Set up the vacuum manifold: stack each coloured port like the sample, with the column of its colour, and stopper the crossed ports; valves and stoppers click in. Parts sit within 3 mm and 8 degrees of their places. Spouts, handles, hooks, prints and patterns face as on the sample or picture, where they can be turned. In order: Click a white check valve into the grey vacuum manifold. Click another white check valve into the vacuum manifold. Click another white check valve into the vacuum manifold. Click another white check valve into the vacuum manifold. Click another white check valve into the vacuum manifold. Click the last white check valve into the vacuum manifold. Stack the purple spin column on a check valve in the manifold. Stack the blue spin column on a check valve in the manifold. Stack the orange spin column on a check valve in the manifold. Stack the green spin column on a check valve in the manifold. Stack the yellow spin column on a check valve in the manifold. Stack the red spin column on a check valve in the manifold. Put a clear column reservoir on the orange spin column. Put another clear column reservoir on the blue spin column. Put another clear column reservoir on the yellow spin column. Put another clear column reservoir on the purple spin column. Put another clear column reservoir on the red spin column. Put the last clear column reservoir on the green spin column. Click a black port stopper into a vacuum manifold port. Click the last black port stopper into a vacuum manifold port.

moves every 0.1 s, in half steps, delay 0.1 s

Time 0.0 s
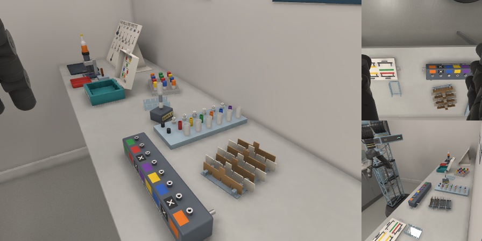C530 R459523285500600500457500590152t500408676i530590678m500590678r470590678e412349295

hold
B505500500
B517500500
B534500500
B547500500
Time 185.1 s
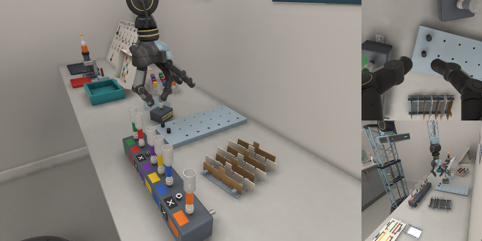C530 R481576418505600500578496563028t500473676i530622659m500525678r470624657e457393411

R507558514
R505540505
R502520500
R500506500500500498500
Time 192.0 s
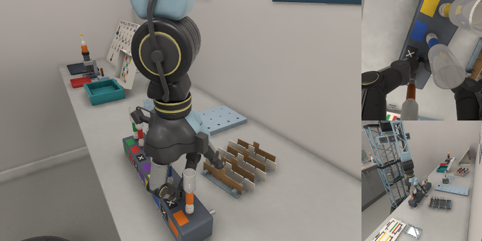C530 R497587334503600503565496576007t500483675i530599675m500513677r470608671e478403331

R496526499
R496528501t500521491m500468483
Rt500522490m500465481
R498516501t500524488m500462478
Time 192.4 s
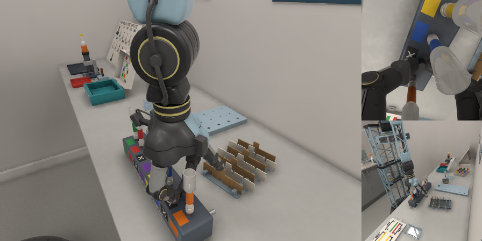C530 R497588334503600503565495576006t500484674i530599675m500514676r470608670e479404330

R500498502t500526487m500459476
R500492500t500527486m500458475
R500492500m500458474
Rm500459475
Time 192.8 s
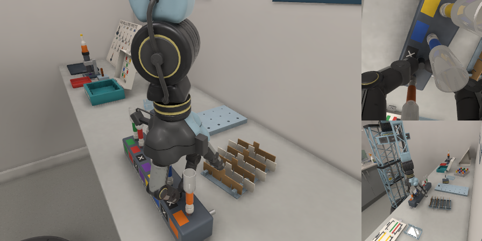C530 R497587334503600503565496576006t500484674i530599675m500514676r470608670e478404330

Rt500527486
Rt500526487m500460477
Rt500514494m500478490
R500496500t500501500m500499500
Rt500500499m500501500
Rt500500499
Rt500500499m500500499
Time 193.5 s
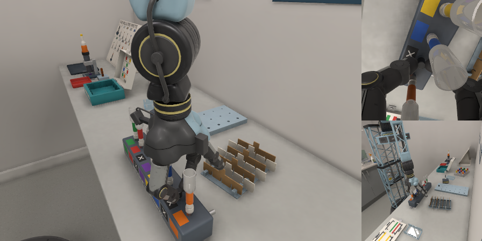C530 R497587334503600503565496576010t500482675i530599675m500515678r470608670e478403330

Rt500500499m500500499
R500492500t500498499m500502499
R500478500
R500462502t500498500
R500450502t500499501i500511494m500502501r500507495
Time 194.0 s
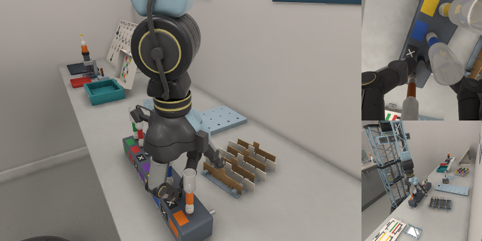C530 R497585334503600503565496576014t500480674i530599675m500517677r470608670e478401331

R499436504t500498501i500515491m500502501
R499420506i500513491m500503501r500513490
R498406516i500514489
R497396530t500499501i500511491r500509492
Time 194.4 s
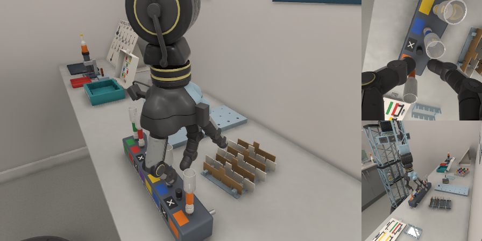C530 R497572335503600503565496576018t500478675i530612667m500519677r470615666e474389332

R494408556i500512490
R492436582r500504496
R489474604r500503497
R491508613i500505496r500503497
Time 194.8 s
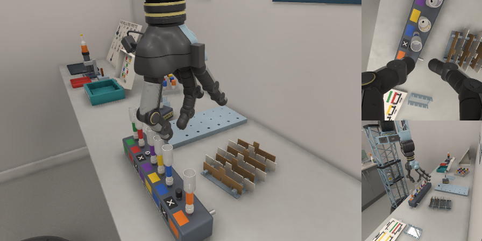C530 R496553345503600503565495576020t500477676i530621661m500520678r470620661e467372342

R489534613
R488548608i500503497r500503497
R489554604i500501499r500506494
R489558602
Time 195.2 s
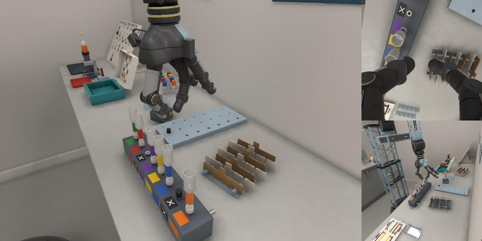C530 R494558368503600503565496576020t500477676i530625657m500521678r470618663e468376362

R490562600
R490564599
R489564596500500498500
R489566596
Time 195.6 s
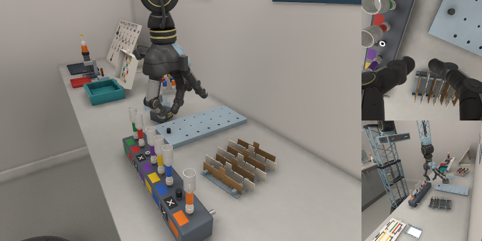C530 R491571389502600503565496576020t500477676i530625657m500521678r470619662e469388381

R490564590
R492558576
R495546554
R496536532
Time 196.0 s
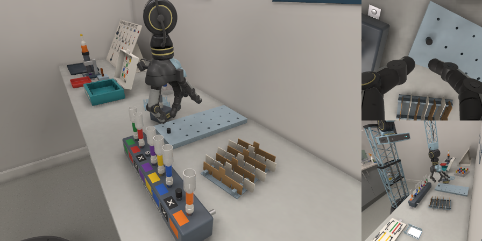C530 R489584408502600503565496575020t500477676i530625657m500521678r470619662e468401398

R499524514
hold
hold
R500498500
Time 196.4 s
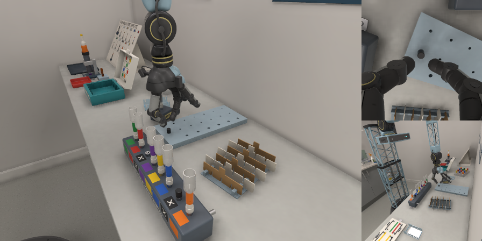C530 R489590412503600503565496576020t500477676i530625657m500521678r470619662e467407402

hold
R500506500
R500518500
R500530498
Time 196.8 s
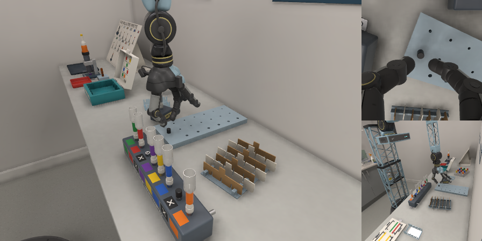C530 R489590413503600503565496576020t500477676i530625657m500521678r470619662e468407401

R500534500
R502528500
R500520500
R500514498
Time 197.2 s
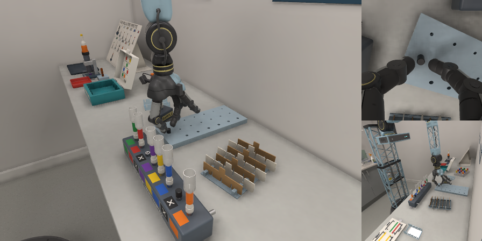C530 R489596413503600503565496576020t500477676i530625657m500521678r470619662e469413402

hold
hold
hold
R498500501t500502500m500499501
R500502502t500505500m500496501
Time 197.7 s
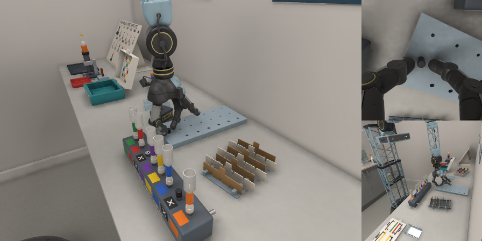C530 R489598412503600503565496576020t500477676i530625657m500521678r470619662e469415401

Rt500505500
R500502498t500505500m500494500
Rt500503499i500499501m500495498r500505495
R500498500t500507497i500495504m500487495r500503497
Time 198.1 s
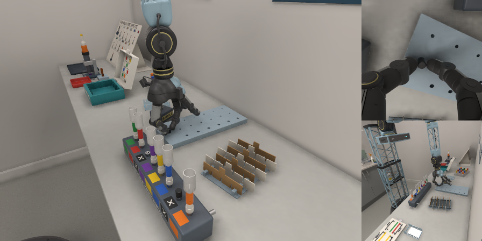C530 R489598413503600503565496576012t500482676i530625657m500517679r470619662e469415402

R500488500t500513494i500493506m500478490r500499500
R500472500t500516493i500493506m500475488r500496503
R503458495i500492506r500495504
R505448487t500516493i500492506r500496503
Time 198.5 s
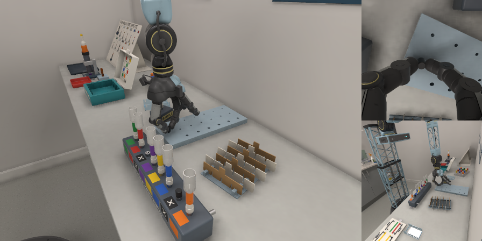C530 R489596413503600503565496576008t500483675i530619662m500514678r470614666e469413401

R510438467i500492506
R514428450i500492505r500498501
R512424433i500492505
R505426423i500493504r500498501
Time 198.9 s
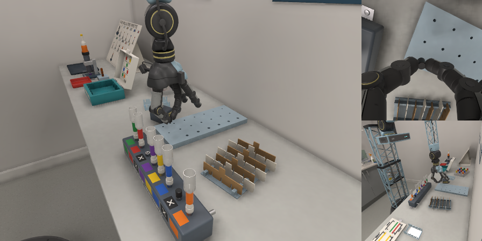C530 R491583407503600503565495576008t500483675i530610669m500514678r470609669e468401396

R494432416i500492504r500496502
R484438414r500495503
R471448410i500494503r500495503
R458464411i500494502r500495503
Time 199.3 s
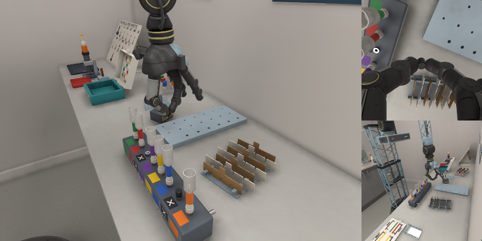C530 R490569390503600503565495576008t500483675i530600674m500514678r470605672e469386380

R447500421
R444536435e526530436
R459564459
R476572480
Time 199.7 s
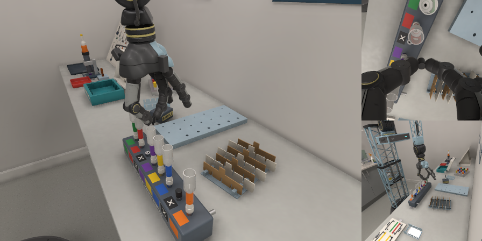C530 R480568373504600503565495576008t500483675i530594676m500514678r470601674e471383365

R489562493
R494542499
R498520500
hold
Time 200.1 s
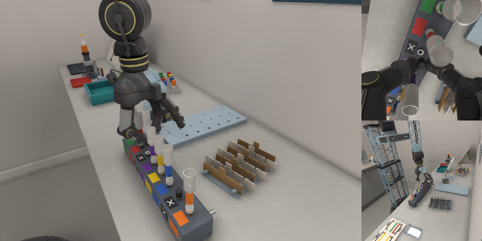C530 R477580371503600503565496576008t500483675i530594676m500514678r470600674e476396362

hold
hold
R498510501503500497500t500519492m500471486
R497518503505500495500m500470485
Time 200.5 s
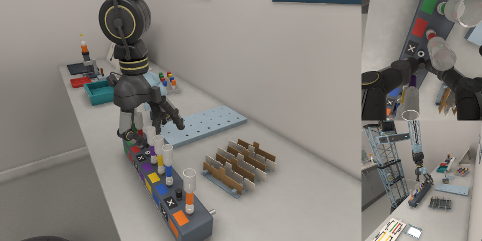C530 R477581371503600503565495576008t500483675i530594676m500514678r470600674e477396362

R496522501505500497500
R500518500
R500516500t500518492m500471486
R500514500
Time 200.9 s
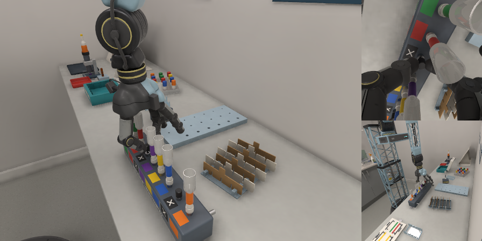C530 R477585371505600506565492575007t500484675i530594676m500514678r470600674e478401357

hold
R500502500
Rt500517492m500472486
hold
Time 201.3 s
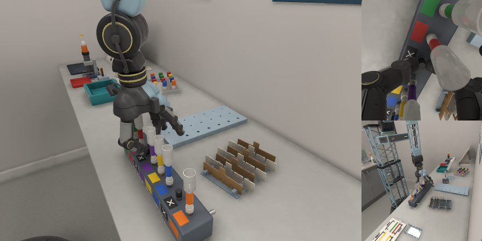C530 R477587371505600506565492575007t500484675i530594676m500514678r470600674e479403357

R500502500m500473487
R500508500
R498516500
R498522500m500472486
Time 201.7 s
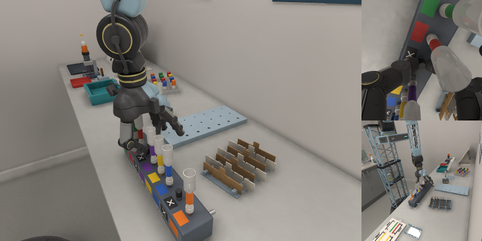C530 R477587371505600506565492575007t500484675i530594676m500515677r470600674e479403357

R496526499t500518492m500470485
R498526500t500520491m500466482
R498520501t500524489m500460478
R500506502t500528486m500455473
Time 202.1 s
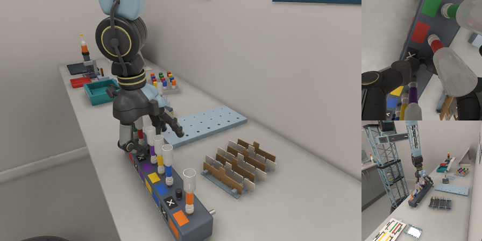C530 R476588371506600506565492575006t500485673i530594676m500515676r470600674e479404356

R501492502t500529485m500453471
R501490502
Rt500529484m500455471
Rt500528486m500458474
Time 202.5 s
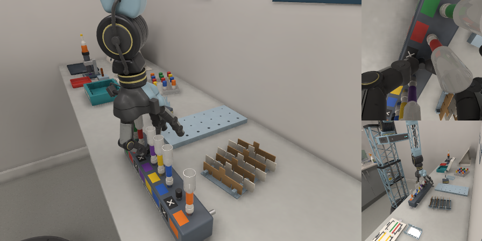C530 R477587371505600506565492575006t500484675i530594676m500514677r470600674e479403357

Rt500525487m500462477
Rt500519492m500471485
Rt500507497m500489496
R500496500t500500499m500499500
Rt500500499m500501500
Rt500500499
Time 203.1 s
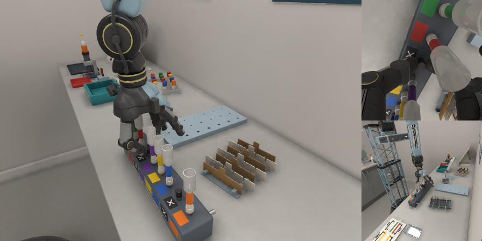C530 R477587371505600506565492575010t500482675i530594676m500515678r470600674e479403357

Rt500500499m500500499
R500498500t500498500i500504498m500503499r500503498
R500490500t500497500m500504499
R498480500
R498464500i500506497m500502500r500505497
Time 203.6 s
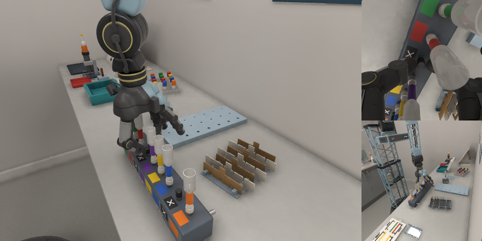C530 R477586371505600506565492575015t500480675i530596675m500518677r470602673e479402357

R500452500i500513493m500501501r500513492
R500432500t500499501i500520488m500501501r500515490
R500420500r500513491
R500412500i500511493
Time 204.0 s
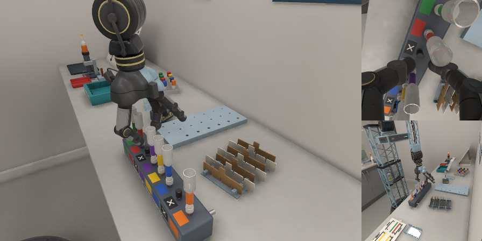C530 R477576371505600506565492575019t500478675i530609668m500520678r470614666e476392357

R500412500500500500500i500508494r500505496
R500414500i500506495r500505495
R500420500r500504496
R500438500r500503497
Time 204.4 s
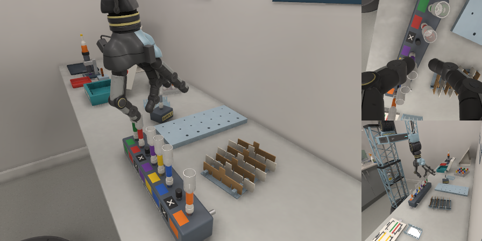C530 R477558371506600506565491575020t500477676i530622659m500521678r470622660e467374358

R500458502r500503497
R500482502i500501499r500503497
R500494500r500503497
Rr500503497
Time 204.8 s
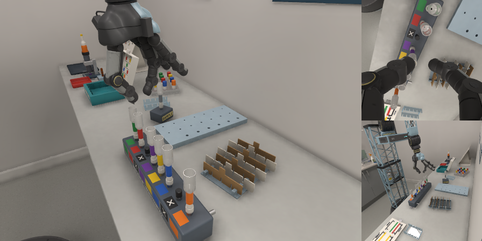C530 R476548371506600506565492575020t500477676i530624657m500521678r470619662e461364358

Rr500503497
Rr500506495
Rr500507494
Rr500508493
Rr500503497
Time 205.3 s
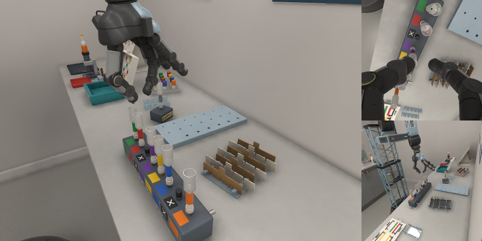C530 R476548371506600506565492575020t500477676i530625657m500521678r470622660e461364358

hold
hold
hold
hold
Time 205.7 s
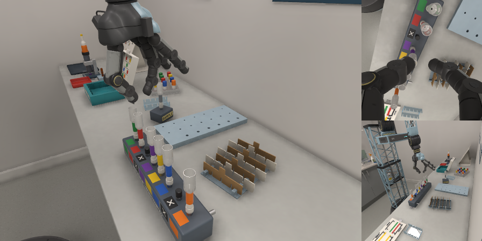C530 R476548371506600506565492575020t500477676i530625657m500521678r470624657e461364358

hold
hold
hold
hold
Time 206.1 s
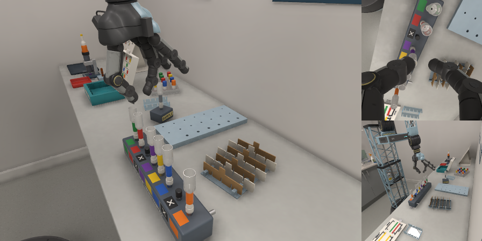C530 R476548371506600506565492575020t500477676i530625657m500521678r470624657e461364358

hold
hold
hold
hold
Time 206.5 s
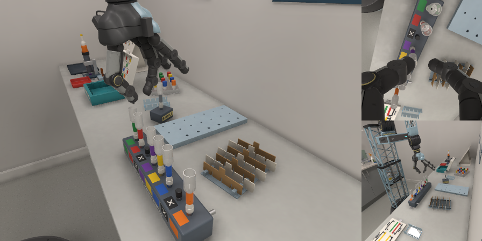C530 R476548371506600506565492575020t500477676i530625657m500521678r470624657e461364358

done
